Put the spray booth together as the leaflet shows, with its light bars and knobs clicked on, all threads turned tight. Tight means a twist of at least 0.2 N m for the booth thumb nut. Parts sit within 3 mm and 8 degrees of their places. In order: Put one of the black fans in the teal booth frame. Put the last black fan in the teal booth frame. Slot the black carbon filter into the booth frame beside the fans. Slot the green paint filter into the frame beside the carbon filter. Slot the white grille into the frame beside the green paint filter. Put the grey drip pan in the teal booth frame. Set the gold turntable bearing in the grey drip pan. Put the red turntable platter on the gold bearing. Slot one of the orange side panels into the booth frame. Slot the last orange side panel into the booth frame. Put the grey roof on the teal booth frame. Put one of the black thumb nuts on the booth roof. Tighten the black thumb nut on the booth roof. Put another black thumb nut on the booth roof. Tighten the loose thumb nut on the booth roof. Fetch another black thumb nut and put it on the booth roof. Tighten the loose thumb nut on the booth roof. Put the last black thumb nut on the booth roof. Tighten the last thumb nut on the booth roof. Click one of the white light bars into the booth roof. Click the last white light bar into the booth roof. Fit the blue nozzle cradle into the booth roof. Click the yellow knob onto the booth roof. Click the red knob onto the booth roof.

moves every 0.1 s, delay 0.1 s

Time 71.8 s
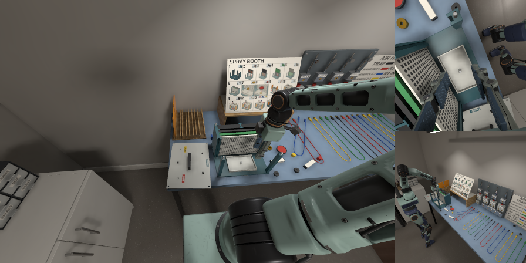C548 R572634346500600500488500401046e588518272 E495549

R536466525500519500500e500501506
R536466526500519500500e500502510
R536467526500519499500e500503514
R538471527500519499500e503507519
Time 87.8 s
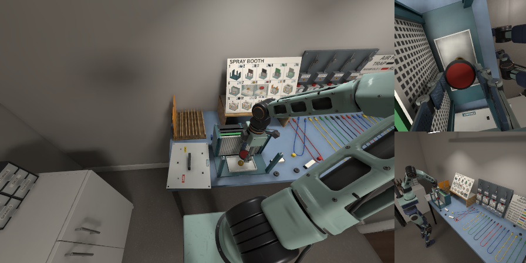C548 R559652348500600499507499400056e590525289 E495549

R500507500
hold
hold
hold
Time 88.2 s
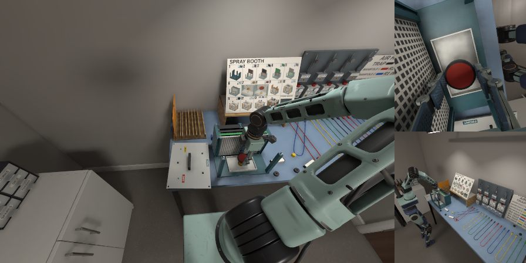C548 R559658348500600500508500400056e591528293 E495549

hold
hold
R501508500
R501516500
R500514500
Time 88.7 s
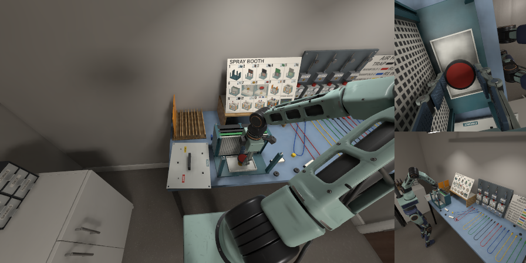C548 R560661348500600500507500400056e591528293 E495549

R500508500
R499506500
R500506500
R500505500
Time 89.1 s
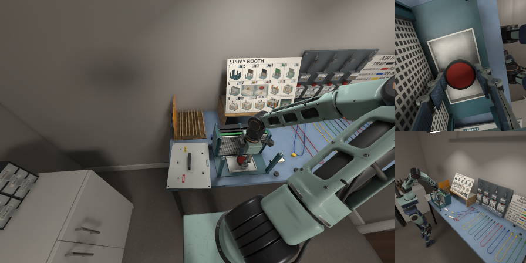C548 R559665348500600500508500400056e592531297 E495549

R500504500
hold
hold
R500500500500500500516
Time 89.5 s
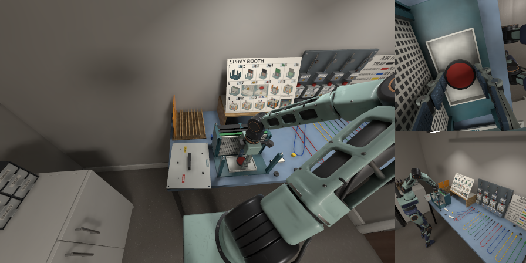C548 R559666348500600500507500400056e592532298 E495549

hold
hold
hold
hold
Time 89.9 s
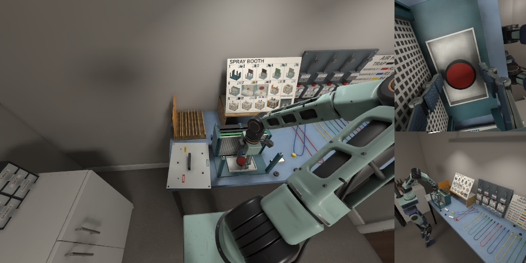C548 R559666348500600500507500400072e592532298 E495549

hold
R500477500e499489484
R500453500e494477469
R501443499e489473465
R500445500e488476467
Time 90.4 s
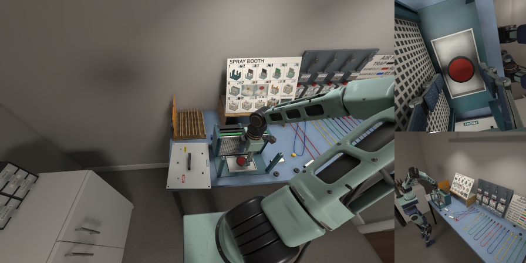C548 R559656348500600501507500400072e590527291 E495549

R500446501e487479469
R497446502499498500500e486482473
R487451507499494500500e488488486
R477458515499489500500e490493501
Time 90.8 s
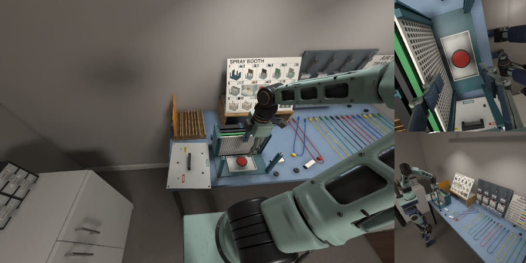C548 R559632349500600501509501400072e584517277 E495549

R466475522500484499500e493500520
R457490527500479499500e495506536
R452499530500477499500e494510544
R453502530501478499500e491513545
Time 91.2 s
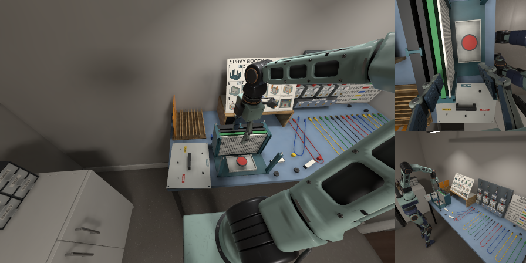C548 R545620358502600501531501405072e581516284 E495549

R453503529502478499500e489515544
R453503530502478499500e486516544
R453503530502478500500e483517543
R454503530502478500500e481518540
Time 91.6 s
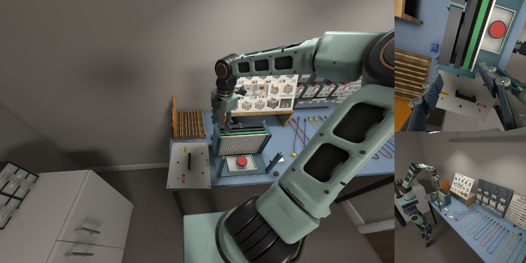C548 R524621370503600503561500421072e575522305 E495549

R454503529502478500500e478519538
R453503529502478500500e475520536
R453503530503478500500e473521534
R454503530503478500500e471521531
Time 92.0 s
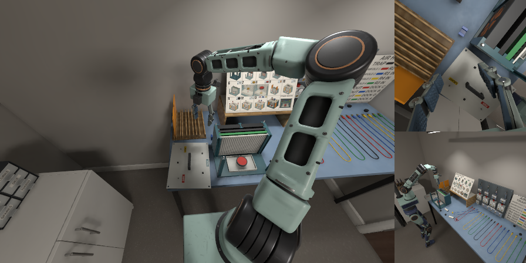C548 R503622383502600505584501446072e565531322 E495549

R453503530503477501500e469522529
R454504529503478501500e467523526
R455503528503479500500e465523523
R457502528503479500500
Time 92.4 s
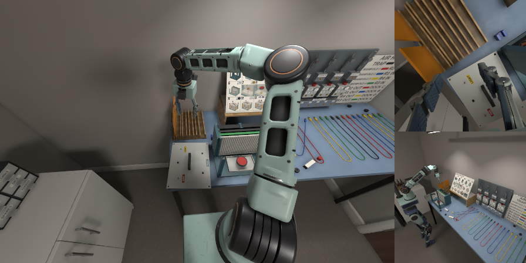C548 R483624396500600508597502477072e551541336 E495549

R461502525502481501500
R467502521502484501500
R482501513502491501500
R495500505
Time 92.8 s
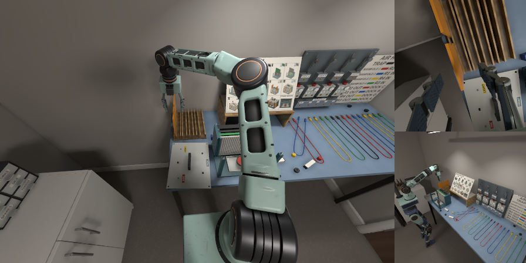C548 R466625406498600509600502506072e535551343 E495549

hold
hold
hold
hold
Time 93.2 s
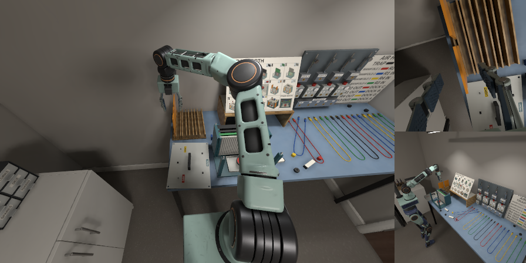C548 R464625408497599511600503508072e534551343 E495549

hold
hold
R500511499500500500460
R501522498500500500460e504509504
R500525499499500500460e504513505
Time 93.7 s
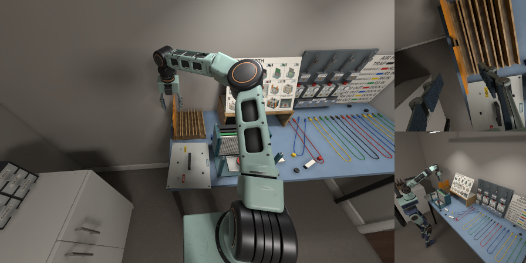C548 R464627408497599511600503508070e534552344 E495549

R500520500500500500463
R499511500
hold
hold
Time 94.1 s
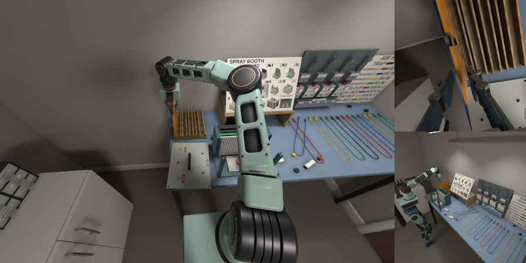C548 R464635407497599511600502508024e535556345 E495549

hold
hold
hold
R500500500500500500476
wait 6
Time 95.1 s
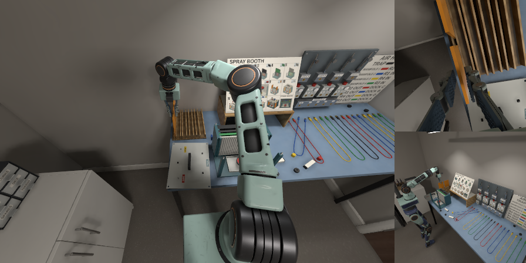C548 R464635407497599511600502508016e535556345 E495549

hold
hold
hold
R501492500
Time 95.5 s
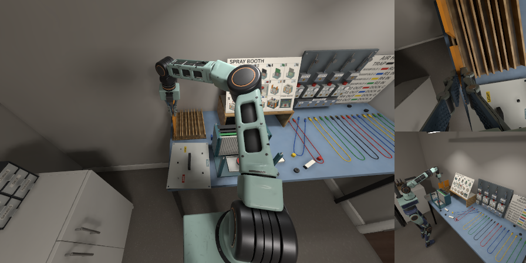C548 R464635407497599511600502508005e535556345 E495549

R501476500
R507464494
R517461483e520476487
R527465474e532474483
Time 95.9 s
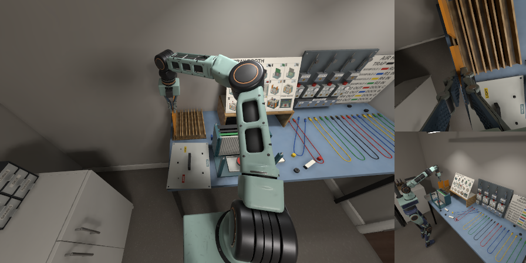C549 R466627406497599511600503508005e536551343 E495549

R533471469499499500500e537473479
R535474466e538473475
R535476465499499499500e536474472
R535476465e534476470
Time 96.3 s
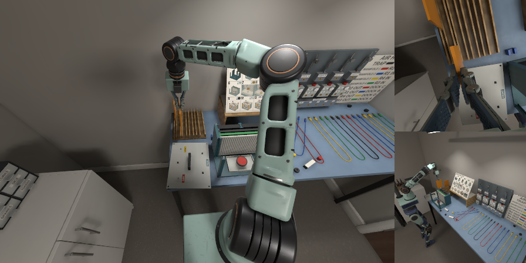C548 R479613394496599511600503509005e552538333 E495549

R535476465e532478467
R536475465498499499500e531480464
R536475465e530483463
R535476466499499499500e529486462
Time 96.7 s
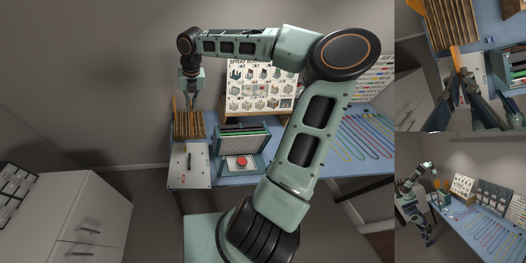C548 R494603378497599511599502510005e567528318 E495549

R535476466e528489460
R536475465499499499500e528493459
R536476465e527497460
R535476465499499499500e527501461
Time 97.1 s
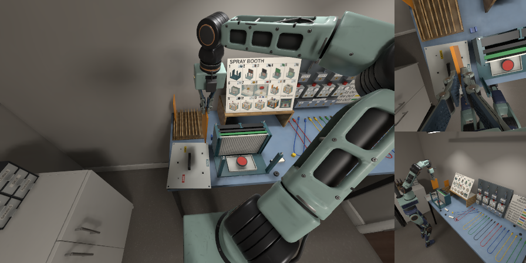C548 R510592363498599512599501512005e581523300 E495549

R535476465e526505463
R530486471
R519506482498502499500
R508514492498503499500
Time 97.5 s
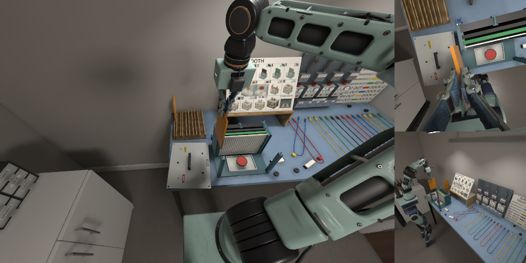C548 R525583349498599512599500512005e592525284 E495549

R502508498
R501501499
hold
hold
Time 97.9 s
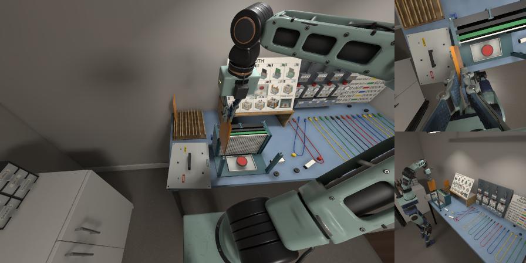C548 R527587347500599510600499510005e593526282 E495549

hold
R500504499500501500500
R499508499
R499509500501501501500
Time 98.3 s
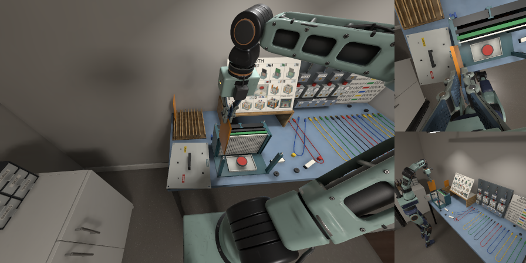C548 R527588346500599510600500509005e594526282 E495549

R499508500
R500506499500501500500
R500505500
R500505500
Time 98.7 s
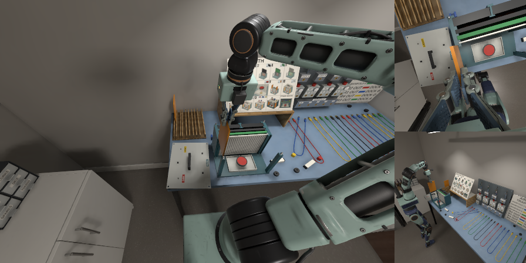C548 R527592346499599511600500508005e594526281 E495549

R500504500
R500502500
hold
hold
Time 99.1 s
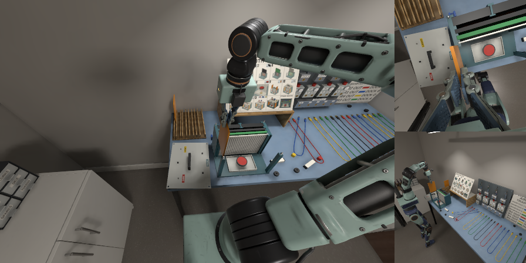C548 R527593346499599510600500508005e594526282 E495549

R500512499
R500525499501500501500
R500532499e507509504
R500535499e506509507
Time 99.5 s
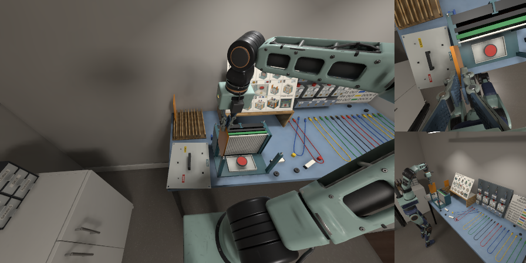C548 R527601346499599511600500508005e595527282 E495549

R500538500e503506508
R500538500e501505509
R500537499e501506510
R499536500e500506512
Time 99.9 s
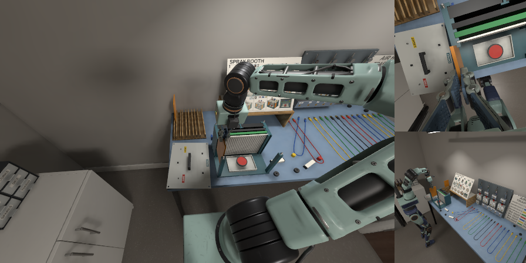C548 R527618346499599511600500508005e596530285 E495549

R499534500e500506512
R500531499e500506511
R500523499e500505509
R500513500e499503506
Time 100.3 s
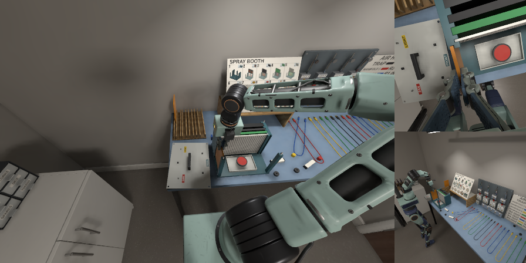C548 R527632346499599511600500508005e596533291 E495549

R499506500e499501503
Re500501500
hold
hold
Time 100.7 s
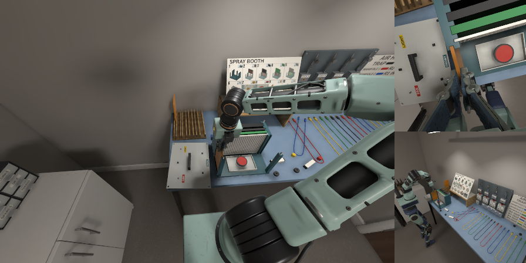C548 R527634346499599511600500508005e596533293 E495549

R500501499500500500510
hold
hold
R500499500
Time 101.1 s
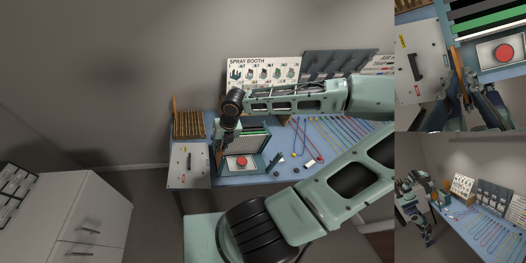C548 R527635346499599511600500508016e596533293 E495549

hold
hold
hold
R498478504501500500508
R494458509e496491491
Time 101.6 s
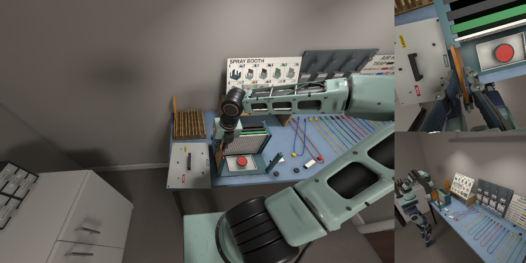C548 R527635346499599511600500508016e596533293 E495549

R485459519501500500500e490491506
R476472531502500501500e481492523
R469486540503500501500e475494533
R467496542504500500500e472499538
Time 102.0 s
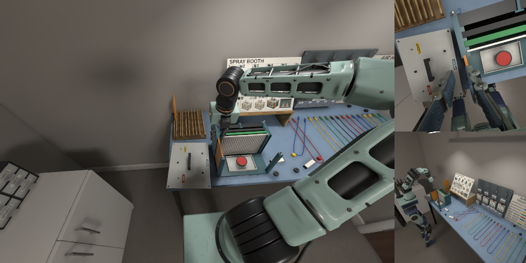C548 R520619354498599513600501508024e591530295 E495549

R467501542504500500500e472503538
R466502543504500501500e472505537
R467502543504500501500e472507534
R467502542505501501500e472509532
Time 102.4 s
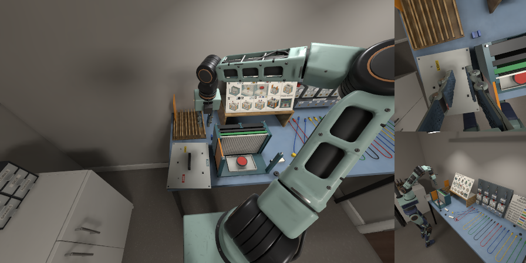C548 R506618372498598518600501508024e579530312 E495549

R467501543505501501500e472512531
R467502543505500501500
R467502543505500501500
R466502543505500501500e468517526
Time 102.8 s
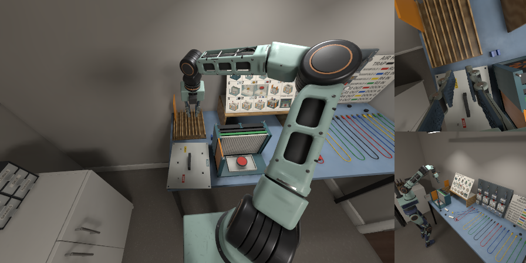C548 R491619391497597523600501507024e565535326 E495549

R467502543504500501500e468520525
R469504544504500501500e466520523
R470505546504500501500e464522521
R472506546504500501500e462525519
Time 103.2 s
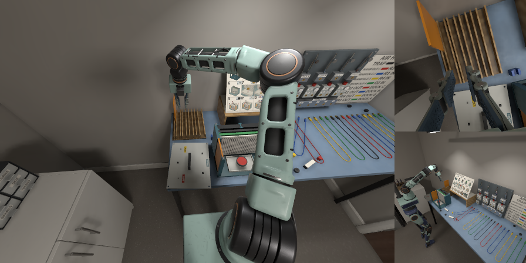C548 R477620410496596527600502507024e549544338 E495549

R476507546e460528517
R479508546
R481509542
R484509536
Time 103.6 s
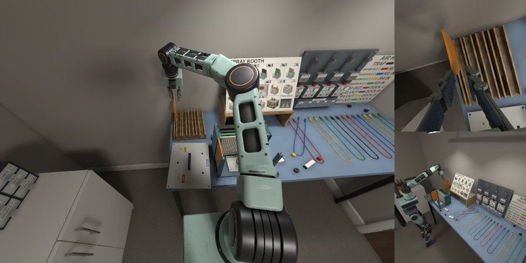C548 R466623429496596529600502507024e530556345 E495549

R492505521
hold
R501499502
hold
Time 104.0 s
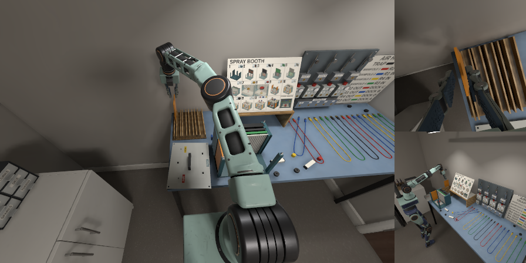C548 R462625439496595530600502508024e516564347 E495549

hold
hold
hold
hold
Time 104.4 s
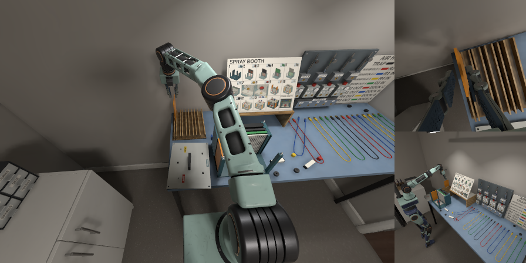C548 R462625439495595530600502507024e517564347 E495549

R500512500501499500500
R500522500
R501525501501500500500
R500521501
